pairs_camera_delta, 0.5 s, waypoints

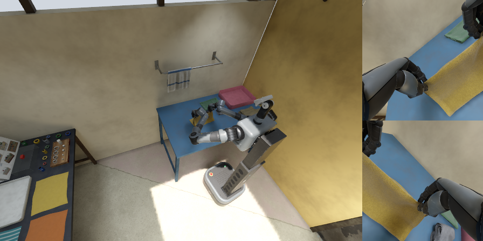R 348 -113 1882, -4 65 76, -57 -64 52, 0, tips 17 42 123, 25 59 124, 6 58 124, -13 54 121. L 167 -43 1807, -4 65 76, 39 71 -59, 1, tips 17 -41 123, 25 -58 124, 6 -59 125, -13 -53 121. Base. Camera 1469, 5 -66 -75

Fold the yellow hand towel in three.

R: position x=+12 y=+6 z=-26 rotation rx=+0.5 ry=-0.7 rz=+0.6 thumb thumb_x=+6 thumb_y=+37 thumb_z=-22 index index_x=-2 index_y=-21 index_z=-9 middle middle_x=+0 middle_y=-12 middle_z=-6 ring ring_x=+0 ring_y=+0 ring_z=-1 | L: position x=+13 y=+5 z=-26 rotation rx=+1.0 ry=-0.1 rz=+0.8 grip=-1 thumb thumb_x=+6 thumb_y=-36 thumb_z=-21 index index_x=-2 index_y=+20 index_z=-9 middle middle_x=+0 middle_y=+13 middle_z=-6 ring ring_x=-1 ring_y=-1 ring_z=+0 | base forward=+0 left=+0 turn_left=+0.0
